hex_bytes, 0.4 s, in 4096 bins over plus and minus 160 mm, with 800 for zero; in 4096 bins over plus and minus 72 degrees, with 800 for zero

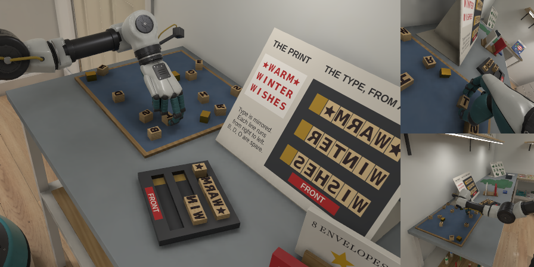R -45 601 868, 0 100 0, 61 0 -79, 34, tips 15 22 124, 24 71 126, 7 72 125, -10 40 66, -21 39 59. Base. Camera 635, 4 60 80, 100 -6 0

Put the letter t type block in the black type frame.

806802804800800800CC48008228018017B88018007AC801800800800800800800800800800
